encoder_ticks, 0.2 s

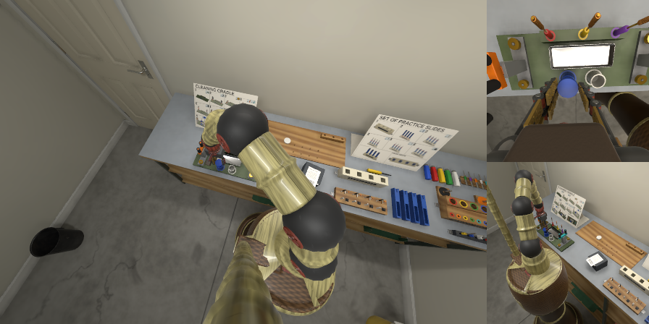R joints -56 28 40 83 -1 29 54, 354 475 106, 1 0 -100, 4 -100 0, 45. Torso joints 410. Base. Camera 32 217 1016, 37 12 -92, 31 -95 0
1413,2363,2501,2992,2040,2376,2664,45,410,0,0,2048

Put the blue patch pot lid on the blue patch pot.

1412,2363,2502,2992,2040,2376,2665,39,410,0,0,2048
